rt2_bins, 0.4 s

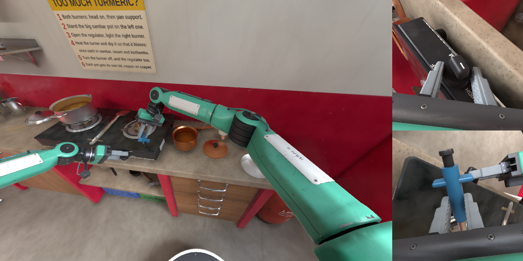R 611 248 946, -27 50 -82, -38 73 57, 20. L 566 359 846, 42 -69 -59, 13 69 -71, 41. Base. Head -1 40. Camera 141 3 1368, 76 -2 -65, -2 -100 0

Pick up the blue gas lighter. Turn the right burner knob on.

0 128 128 128 128 128 128 255 128 129 129 100 133 128 121 128 128 128 128 128
